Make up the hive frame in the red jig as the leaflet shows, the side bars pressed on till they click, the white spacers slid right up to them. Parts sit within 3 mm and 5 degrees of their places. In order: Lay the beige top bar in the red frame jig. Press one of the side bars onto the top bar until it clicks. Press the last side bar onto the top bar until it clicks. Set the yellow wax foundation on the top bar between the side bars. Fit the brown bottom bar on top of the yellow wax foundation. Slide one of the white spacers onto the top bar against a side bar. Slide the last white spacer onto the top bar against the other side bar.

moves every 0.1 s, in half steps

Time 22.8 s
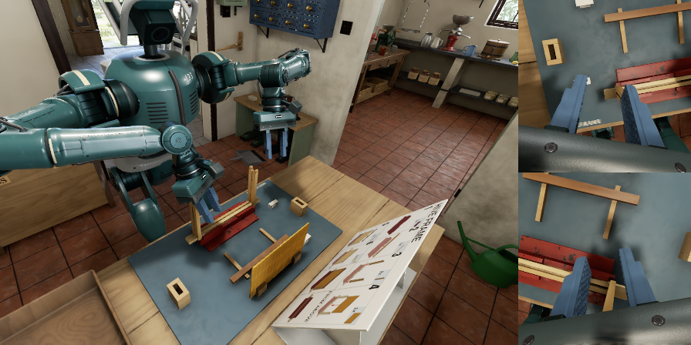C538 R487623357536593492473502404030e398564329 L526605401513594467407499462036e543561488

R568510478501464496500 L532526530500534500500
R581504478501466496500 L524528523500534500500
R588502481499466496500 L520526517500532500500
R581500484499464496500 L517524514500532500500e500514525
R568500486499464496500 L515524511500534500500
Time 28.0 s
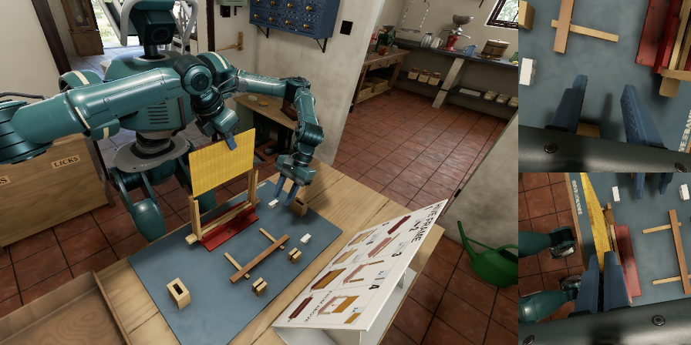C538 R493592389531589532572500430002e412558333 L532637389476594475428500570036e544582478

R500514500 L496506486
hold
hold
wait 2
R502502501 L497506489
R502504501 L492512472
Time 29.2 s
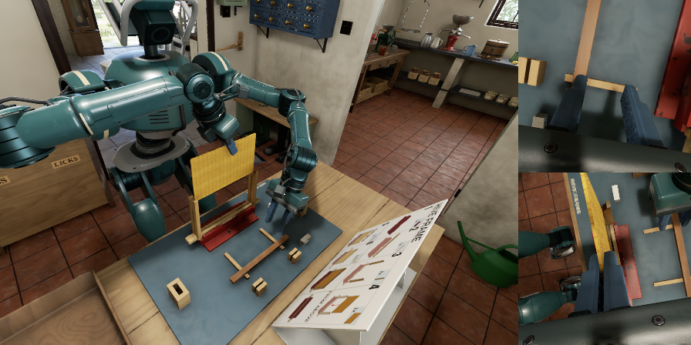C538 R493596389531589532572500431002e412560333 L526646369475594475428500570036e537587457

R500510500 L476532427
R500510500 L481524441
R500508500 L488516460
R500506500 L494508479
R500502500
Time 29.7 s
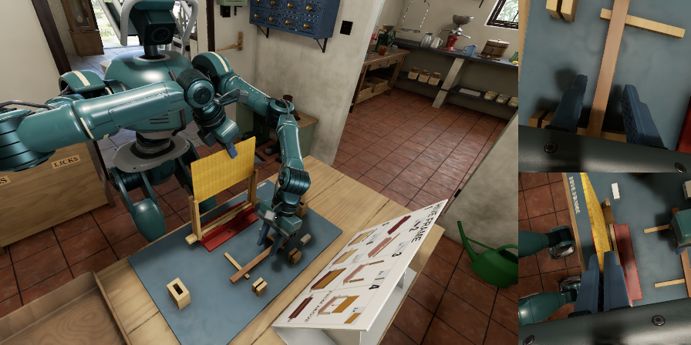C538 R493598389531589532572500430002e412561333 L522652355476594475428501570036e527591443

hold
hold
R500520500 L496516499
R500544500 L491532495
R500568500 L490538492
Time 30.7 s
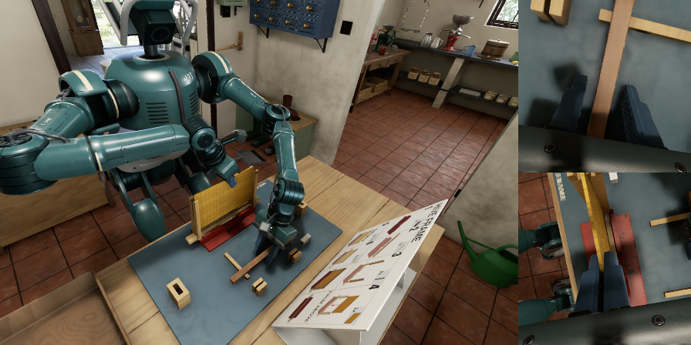C538 R493624389532589532571500430002e412571331 L520660354477594475428501570036e524595441

R500530500
R500522500
R501512498
hold
hold
hold
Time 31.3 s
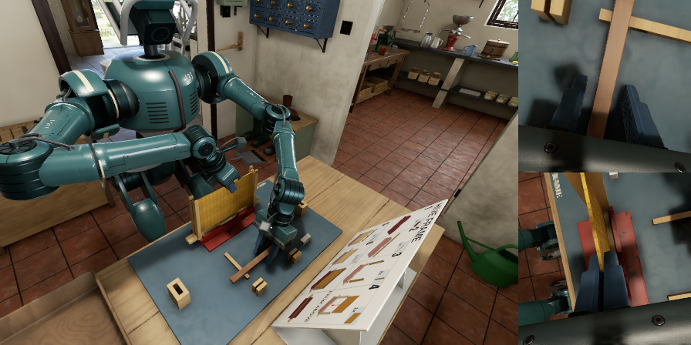C538 R493628389532589532572500430002e413574330 L520660354477594475428501570036e524595441

hold
R500500500
hold
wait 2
R501500498500500500524 L500500500500500500465
hold
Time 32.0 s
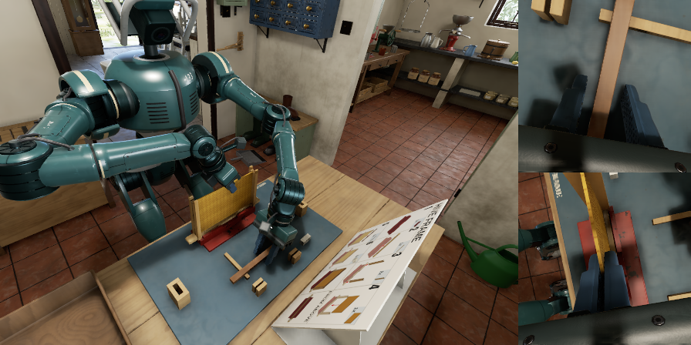C538 R493628389532589532572500430007e412574330 L520660354477594475428501570033e524595441

hold
hold
hold
hold
R498494499
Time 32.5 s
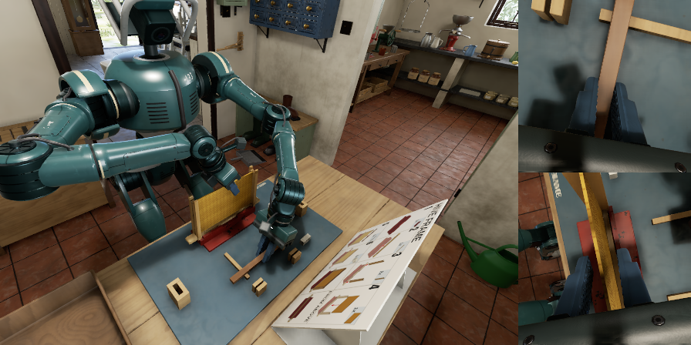C538 R493628389532589532571500430026e412574330 L520660354477594475428501570015e524595441

R495480496
R490460491500502500500
R487438481500506500500
R484436472501514498500
R485462463501524496500
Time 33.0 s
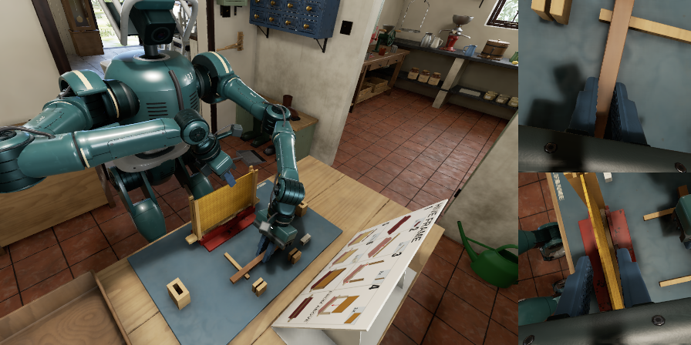C538 R491616385534589530567499426026e407569330 L520660354477594475428501570015e524595441

R487488458501532496500
R490498455499536497500
R490502455499536497500
R487502456501534496500
R487502456501534496500e461498498
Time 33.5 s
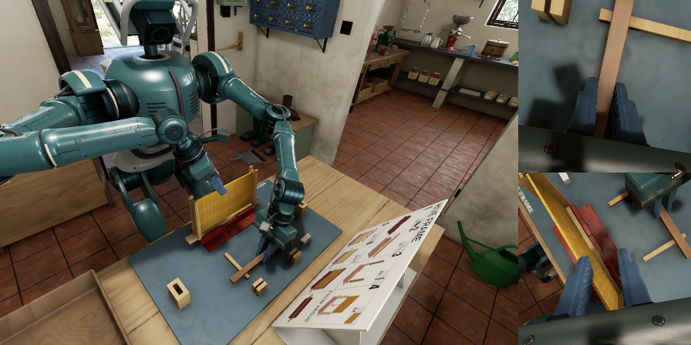C538 R487615373545588518540498409026e395568328 L520660354477594475428501570015e524595441

R487504456499536496500e466492501
R487504456499536496500e468496502
R487506456499536496500e470502501
R485506455499536497500e473506500 L500494500
R483508456499534497500e475508500 L500476500
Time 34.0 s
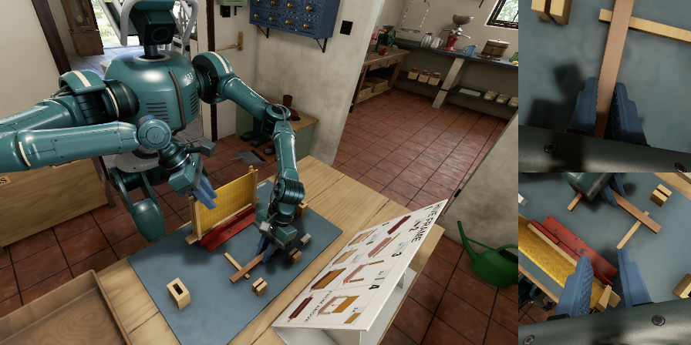C538 R484616362551586503511497401026e387568329 L520660354477594475428501570015e525595441

R483510455499534496500e474506502 L499454504
R483512455501536496500 L489432513
R481516456501536496500 L477418524
R479520455499536496500 L467414536
R478524451499536497500 L459416541
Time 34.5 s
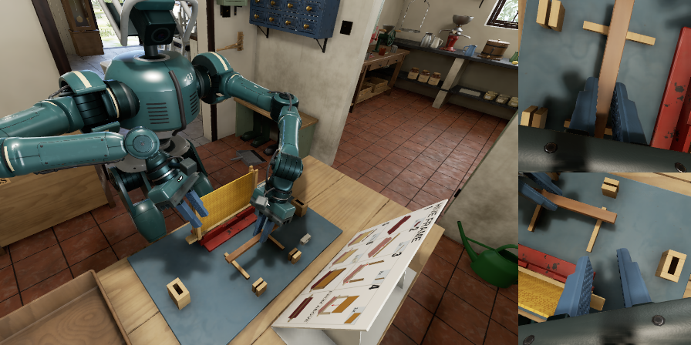C538 R479620348553583483473497404026e380571329 L515641359477594474428502570015e531585447

R476524446499534497500 L458416545
R474524439499534496500 L457416547502500501500
R472522430499536496500 L455416546
R471520423501536498500 L453422546
R469518416501534498500 L450436549
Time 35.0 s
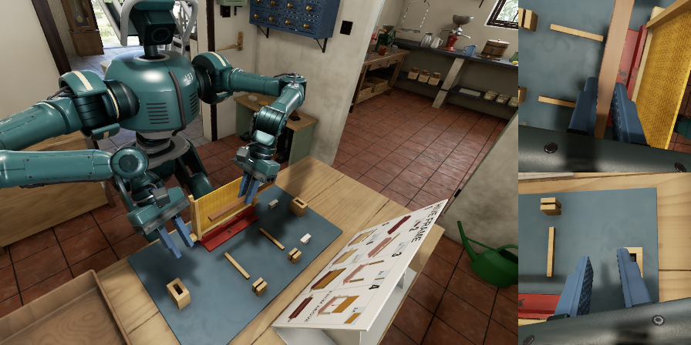C538 R472626330546582467443499418026e373575330 L503618371477594474428502570015e537572457

R471516421499530496500e475504506 L449454553
R478512440499524497500 L449478553
R485506461498514499500 L456500544
R494502481500506500500 L472518527
L488526511
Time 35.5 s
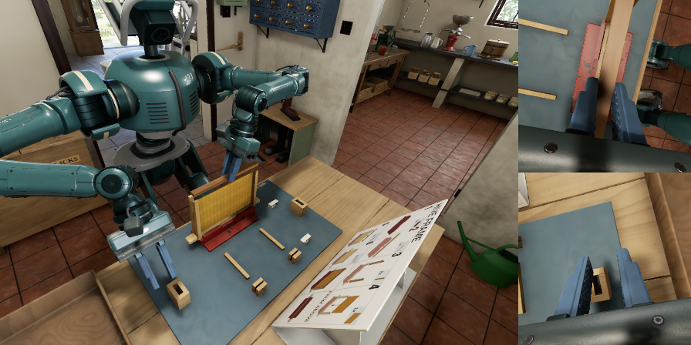C538 R467629316541581458429500430026e369576331 L491614383477594474428501570015e539569462

L497516503e501500503
hold
hold
hold
L498506499
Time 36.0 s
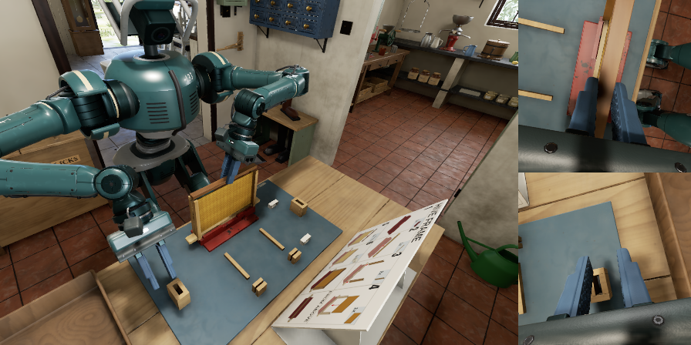C538 R467629316541581459429500430026e369576331 L491616383476594475428501570015e539569463

L498514499501500503500
L498518499
L501516498499500502500
hold
L500502500
hold
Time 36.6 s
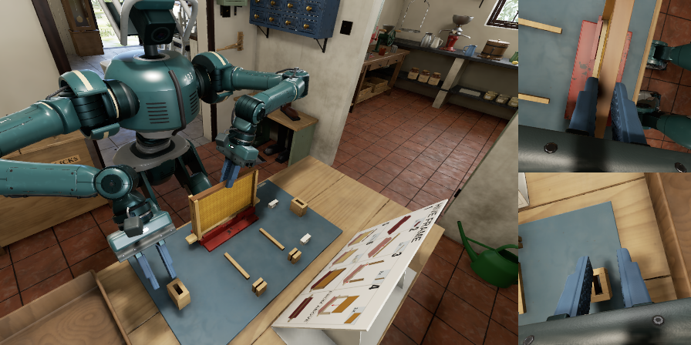C538 R467628316541581459429500430026e369576331 L490619383475594475428500570015e539571463

hold
R500500500500500500522 L500502500500500500521
hold
hold
hold
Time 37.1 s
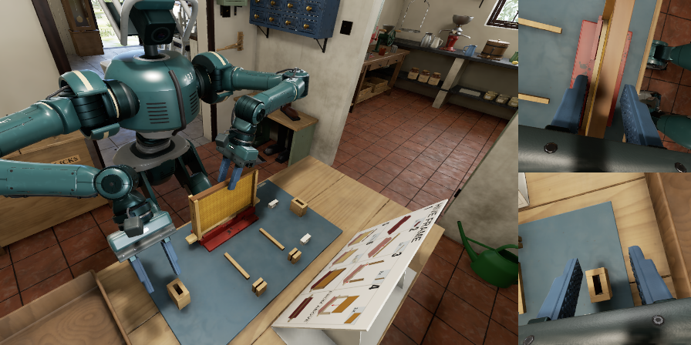C538 R467629316541581459429500430048e369576331 L490619383475594475428500570036e539571463

hold
hold
L504490501
L505470504
L516460509498492499500
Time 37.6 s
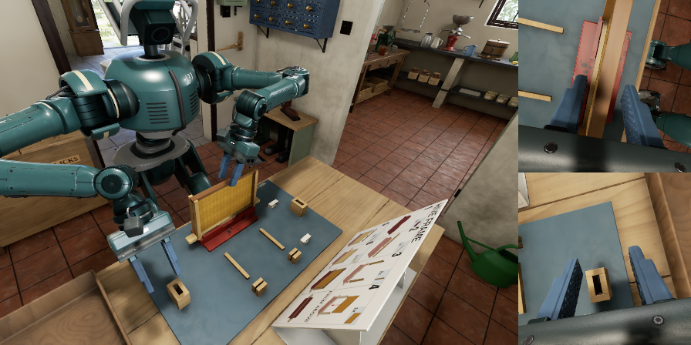C538 R467628316541581459429500430048e369576331 L491617384475594475428500570036e539570463

L533462515496482499500
R506500508 L546474515496472501500
R516498522 L552488515494466500500
R532496542 L556500516494464500500
R547492562 L558506517494464500500
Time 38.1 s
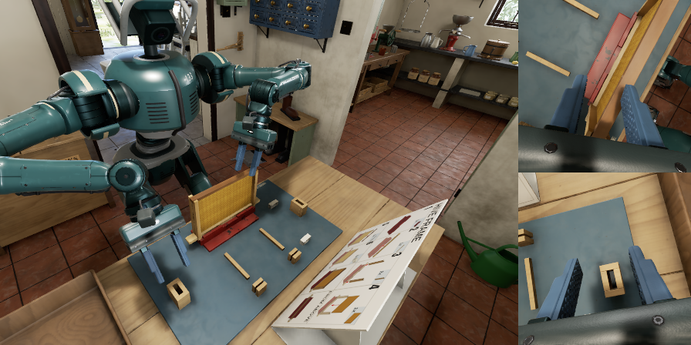C538 R471628321541581459429500430048e374576330 L503611388483592464413503548036e543567475

R557488576 L560508516494464500500
R562488579e595484491 L560508516494464500500
R566488581e604478498 L561510518494462500500
R569488579498500499500 L565512519492462499500
R569488577 L569514521492464498500
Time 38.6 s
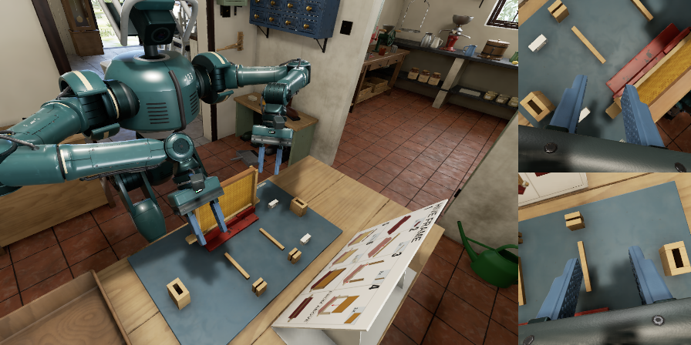C538 R488625343541581458429500430048e400572328 L520613393497589455401505515036e545569488

R570490576 L573518522494464500500
R572490576 L576524525494464500500e500506546
R574492575 L581532529494464500500e499512548
R576492571 L582534533492464499500e497520547
R576492569 L580540539492462499500
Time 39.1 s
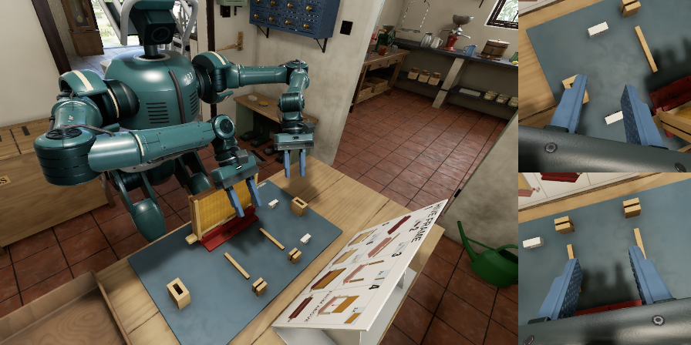C538 R510622365541581458429500430048e428570337 L544622402516586451403504477036e544573501

R579492568e587492556 L578542545494462498500
R582494565 L575544548494464500500
R583498563 L574546550494464500500
R579504566 L576548552494462500500
R571516572 L574546551492464498500
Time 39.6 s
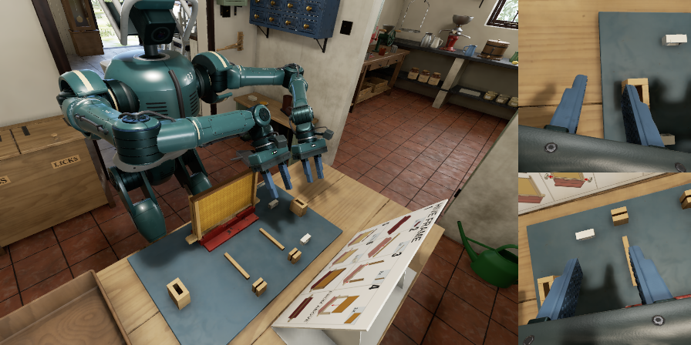C538 R531622384541581458429500430048e450570355 L565634415533583454417502444036e542579513

R557530578 L569546552492464498500
R533546578 L558542547494470500500
R509562576 L543532535496478501500
R488570570499500497500 L527518521498486499500
R471574562 L510506508
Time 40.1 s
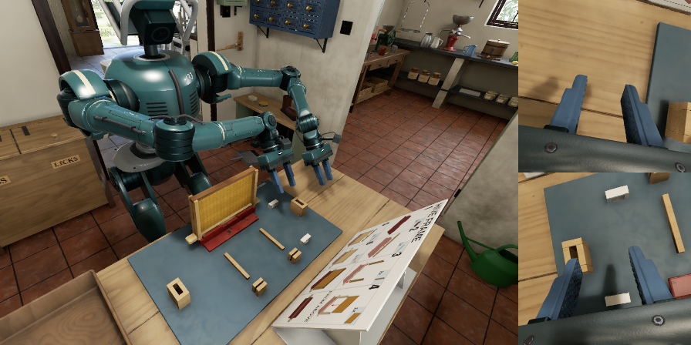C538 R535637405541581458428500430048e462578371 L577643425542580458431499428036e540583519

R460576556
R452574550
R455562540
R465546529
R478528516499500502500
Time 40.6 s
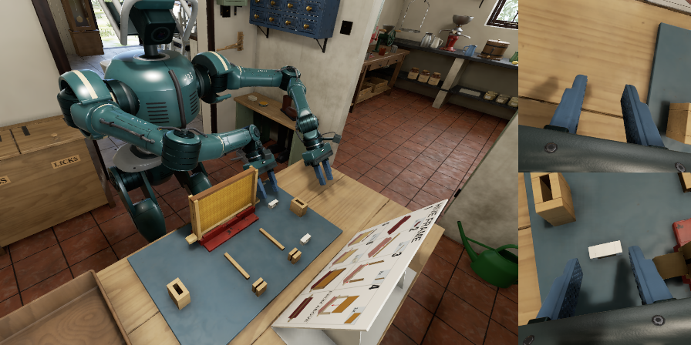C538 R524653416542581458429501430048e464588376 L577643425543580459431499428036e540583519

hold
hold
R500500500
hold
R503504497
R509512492
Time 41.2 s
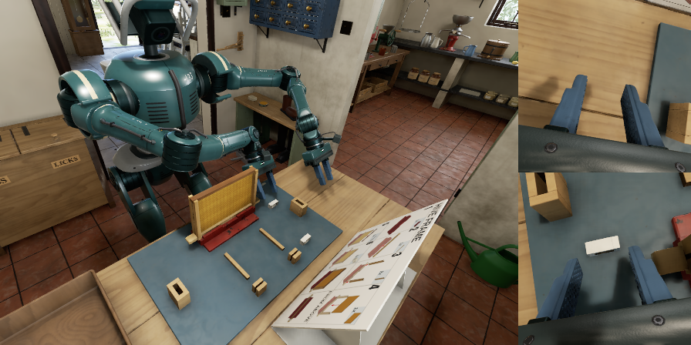C538 R524655416541581458429500430048e464589376 L577643425542580459431499428036e540583519

R512520489
R514526488
R514524488
R512520489
R507514492
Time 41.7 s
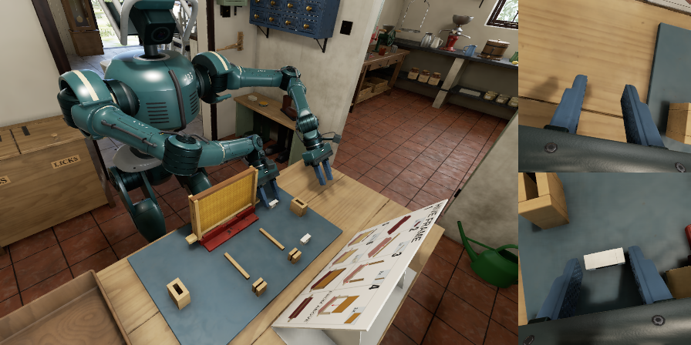C538 R527661413541581458429500430048e463592377 L577643425542580459431499428036e540583519

hold
hold
R500500500
R500500500502500501500
hold
hold
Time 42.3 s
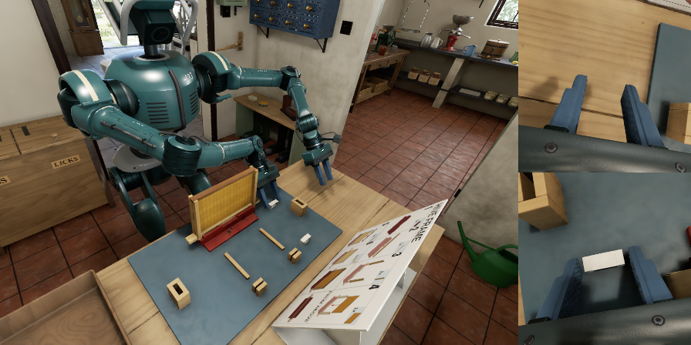C538 R528661412541581459429500430048e463593376 L577643425542580459431499428036e540583519

R500500500500500500460 L499500502500498500512
R500500500500500500460
R500500500500500500460 L500500500500500500500
R500500500500500500462
hold
hold
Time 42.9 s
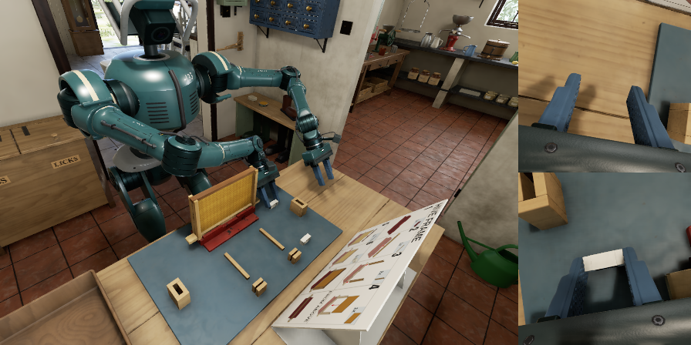C538 R528661412541581459429500430037e463593376 L577643425543580459431499427048e540583519

R500490500
R500470500
R506452500500492500500e500464487
R518440502500480500500 Le501494496
R526440504500472500500
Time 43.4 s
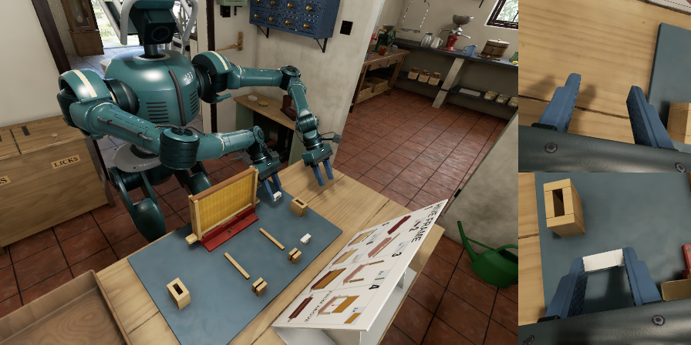C538 R530650413545581463436500423037e463586374 L577643425543580459431499428048e540583519

R530446506500466500500
R532450504500462500500
R531452502500462500500
R528454499503462499500
R524458497503462499500
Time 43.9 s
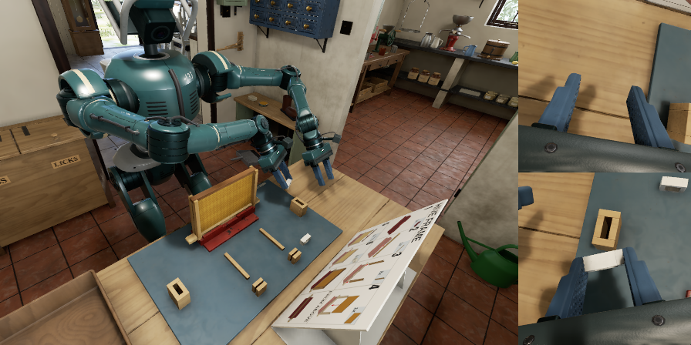C538 R538637413555581481467501406037e460578367 L577643425543580459431499428048e540583519

R520460492500462500500
R517464487500462500500
R513466479500462500500 L495502490
R506472470500462500500 L485504474
R497480457500462500500 L474508451
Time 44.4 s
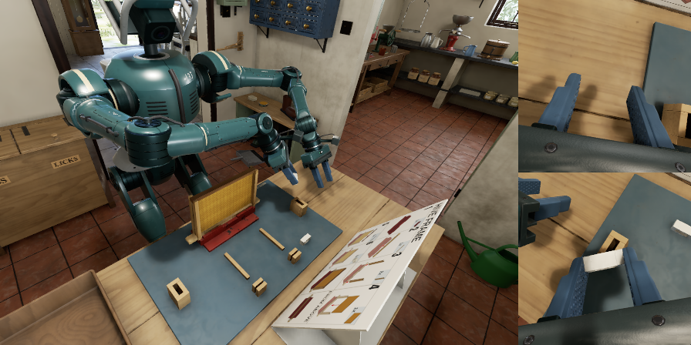C538 R541628407559581502502501400037e454574358 L575643421543581459431499427048e541583517

R487486443500462500500 L460510428
R475498429502464501500 L455512412e520508414
R465512415502468501500 L453516405e516506406
R457522408500474500500 L453516405
R452528409500480500500 L451518406
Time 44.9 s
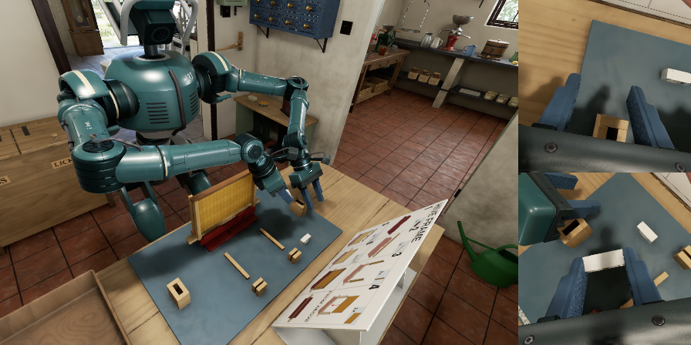C538 R534629388556581518529501404037e437578342 L564647399543581459431499427048e545586494

R447536411500486500500 L450520408
R445538412500488500500e426518461 L449522412
R441538417500486500500 L453518426e484512419
R434536424499486502500 L463512446
R426536431499484502500 L479506468
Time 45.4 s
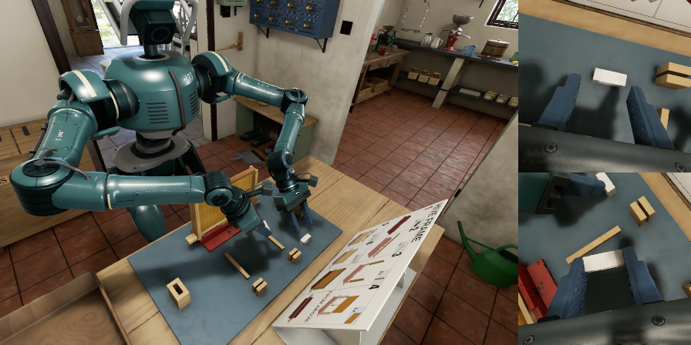C538 R516640363553581526543501410037e416583332 L551652377543581459431499427048e542590471

R419538438500480500500 L491506489
R412534446500476500500
R404530458500472500500
R398526471500468500500
R394524482500466500500
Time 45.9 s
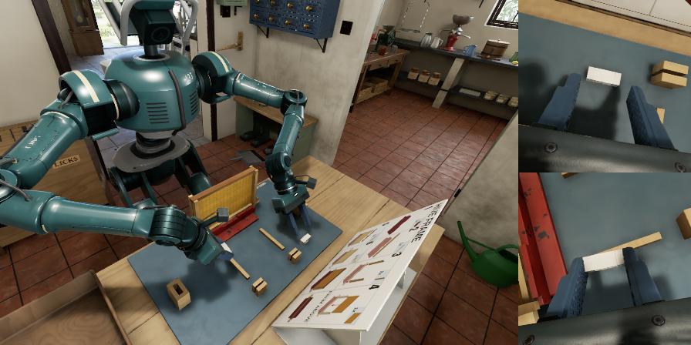C538 R491648350545580539564501423037e393589328 L550652376543581459431499428048e541591470

R391520494500466500500
R389514506500464500500
R395512518499464502500 L500500500
R408512529501466503500
R441514531502474501500
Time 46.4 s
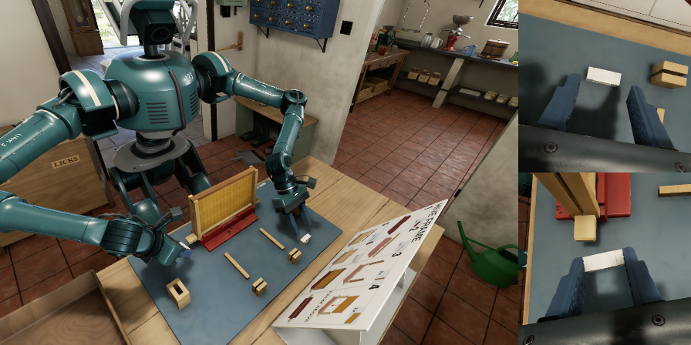C538 R463652354531580551585501447037e373590331 L550652376543580459431499428048e541591470

R486518529
R510516522499496502500
R509508511
hold
hold
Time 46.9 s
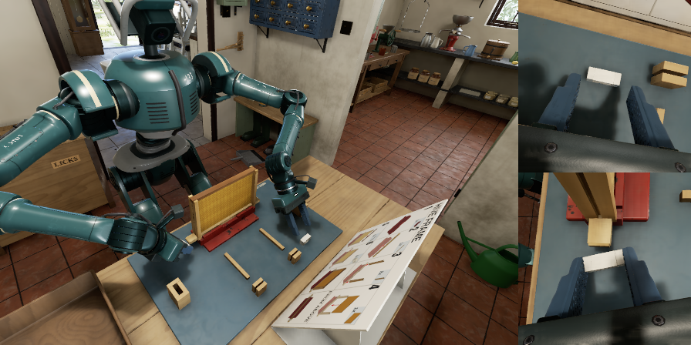C538 R463654358529581552587501450037e374591331 L550652376543581459431499428048e541591470

L506508496
L512516489
L515524486
L513524485
L512522489
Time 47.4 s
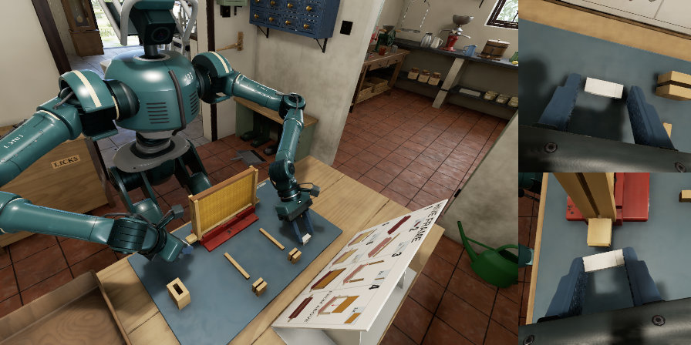C538 R464654358529581552587501450037e374591331 L554657373543581459431499428048e540594467

L509518490
L504510493
hold
hold
hold
L501500503500500500460
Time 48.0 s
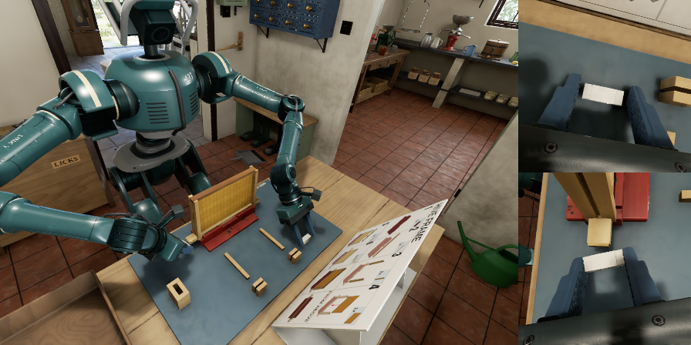C538 R464654358529581552587501450037e374591331 L555659372543581459431499428048e539595466

L502500501500502500460
L500500500500502500460
L500500500500500500462
hold
hold
L498490499
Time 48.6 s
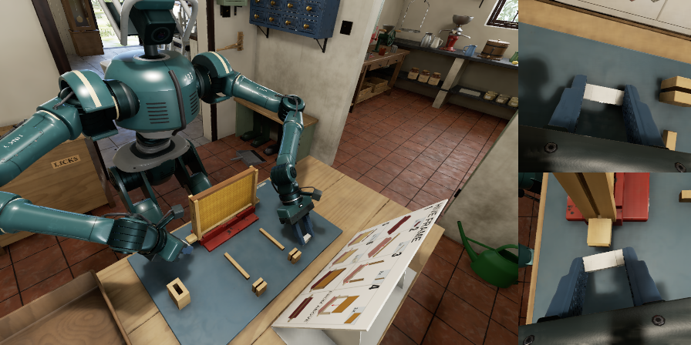C538 R464654358529581552587501450037e374591331 L555659372542581459431499428037e539595466

L498470499
L496460505500506500500
L489466513500518500500
L482478522500530500500
L477488524500536500500
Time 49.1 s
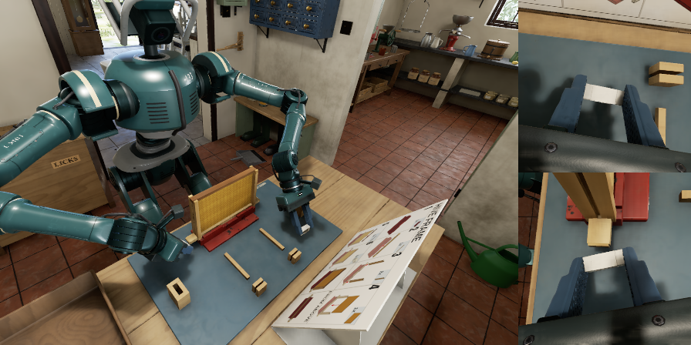C538 R464654358529580552587501450037e374591331 L552651375536580452420500440037e542591472

L477496526500538500500e512484546
L477500526500538500500
L477500526500538500500
L477500526500538500500
L476500528499538502500
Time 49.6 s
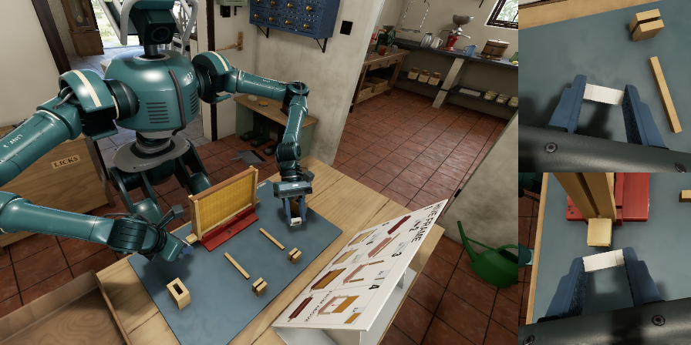C538 R464654358529581552587501450037e374591331 L545651382517580443404500473037e544588484

L474500527499538502500
L474498527500538500500
L476498528500538500500
L475498530500538500500
L475498530500538500500
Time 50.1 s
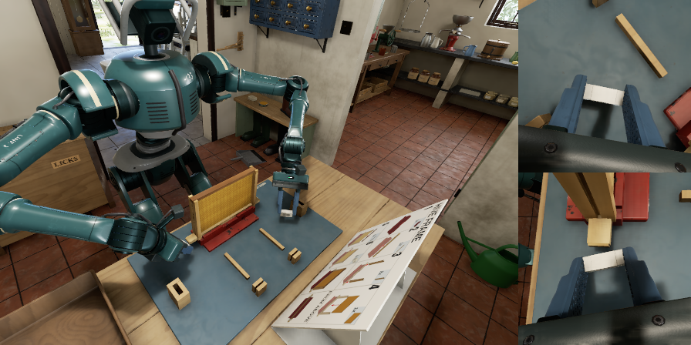C538 R464654358529581552587501450037e374591331 L538650390495580440400500508037e545586494

L475500530500538500500
L475500530500540500500
L475498530500540500500
L475498530500538500500
L477500532500538500500
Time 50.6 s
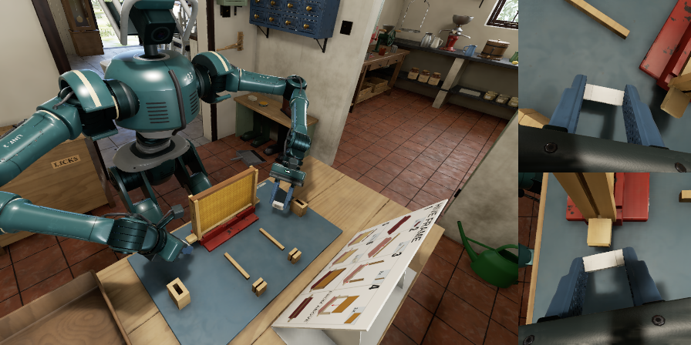C538 R464654358529581552587501450037e374591331 L531650399475580446410501543037e544587500

L477500532500538500500e499500510
L477498532500538500500
L477498532500538500500
L477498532500538500500
L477500532500538500500
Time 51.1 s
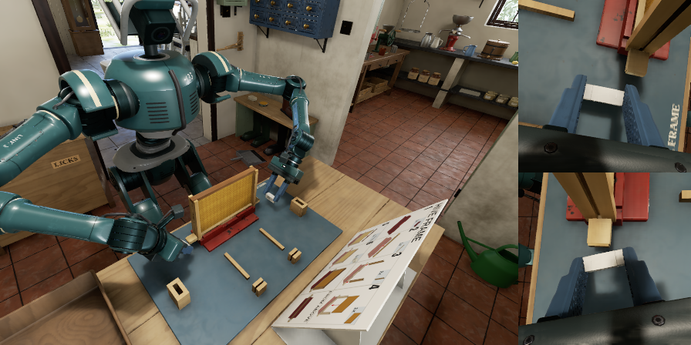C538 R464654358529581552587501450037e374591331 L525650408458580458430501572037e544588503

L476502528500538500500
L474504523500534500500
L472508508500524500500
L473514491500512500500
L482514486
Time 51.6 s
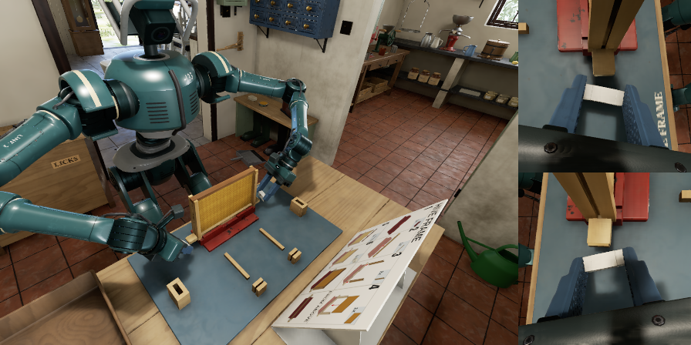C538 R464654358529581552587501450037e374591331 L518652410450581469448501586037e544590500

L490508491
hold
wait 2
R501500503 L501498498
R502500507501502498500 L497498495502500501500
R503500509 L496500492
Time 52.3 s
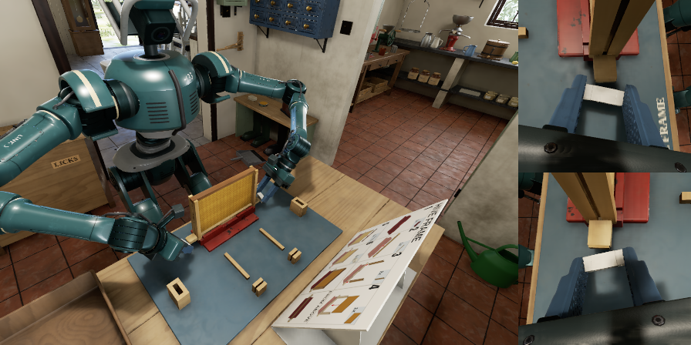C538 R464654358530580552586501449037e374591331 L517653409450581469448500585037e544590498

R504500508 L494500494
R506500508 L493500496501498498500
R501500509500502500500 L492500499500496500500
R498500508498504499500 L493500502500494500500
R498500506500508500500 L494500500500490500500
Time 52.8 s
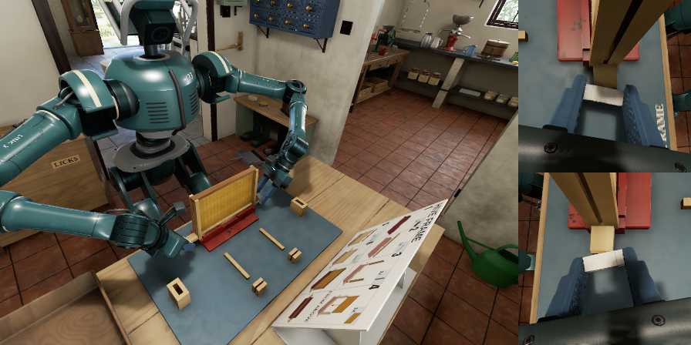C538 R464654360531580551585500448037e374591331 L515653408451581468446500584037e544590498

R501502504500514500500 L496500499500488500500
R503502505500516500500 L497500497499486502500
R504500506500516500500 L496500494499484502500
R506500506502514501500 L494500492500484500500
R510502509502514501500 L494500492500486500500
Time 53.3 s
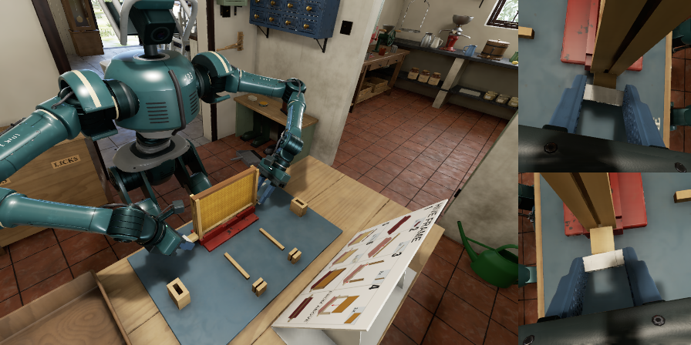C538 R465654361538581546577500436037e371590331 L514653407455581462435500576037e544590500

R511502510501514498500 L496500492500486500500
R513502513501512498500 L496500492500488500500
R508502507 L494500494500492500500e502490494
R506502506e509496497 L492500493
R508502507 L492500491
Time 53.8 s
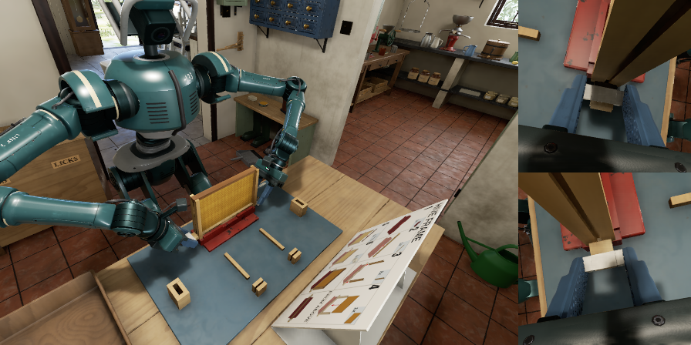C538 R467654364542580543571500430037e371590331 L512653405459581458428500570037e544588499

R508502509 L494502494
R506502506 L494502494
R504502506
R503502503 L495500496
hold
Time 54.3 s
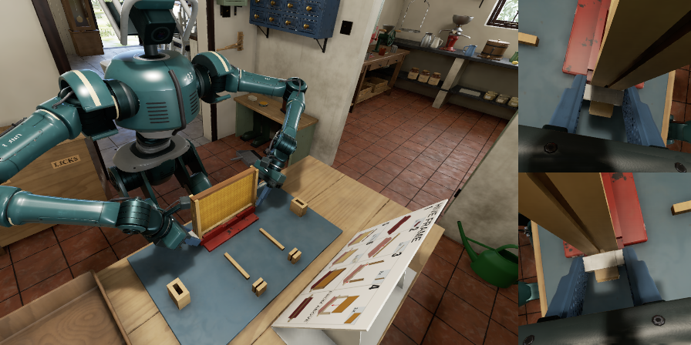C538 R469654365542580543571500430037e373590331 L511653403459581458428500570037e545588497

hold
R500502500499500502513 L499500497500500500513
hold
R500502500500500500500
R501500498
